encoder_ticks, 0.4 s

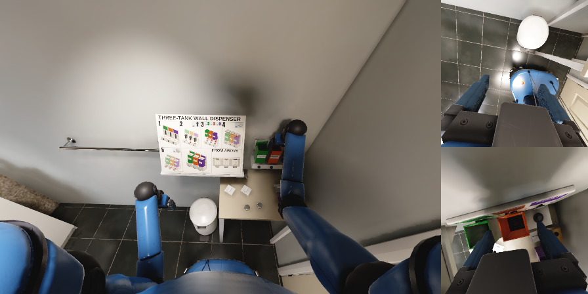R joints 9 33 90 2 -100 -4, 677 -304 321, 39 -2 -92, -8 -100 -1, 83. L joints 17 -8 121 2 -107 -16, 382 300 166, 10 0 -99, 0 -100 0, 94. Torso joints 800. Base. Camera 109 3 926, 68 2 -74, 3 -100 0
2153,2429,3071,2074,906,2003,83,2241,1954,3424,2070,829,1862,94,800,0,0,2048

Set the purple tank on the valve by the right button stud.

2139,2395,3145,1998,853,2173,83,2240,1954,3424,2070,829,1862,94,800,0,0,2048
